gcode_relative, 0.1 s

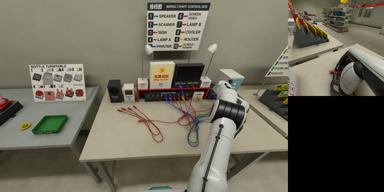R 636 -611 -2, 34 -38 -86, -76 -66 0, 0, tips 25 50 154, 26 78 156, 9 62 93, -14 59 83, -31 59 75. Base. Head -3 37. Camera 29 150 622, 80 -4 -60, -5 -100 0

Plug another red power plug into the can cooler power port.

G4 P0
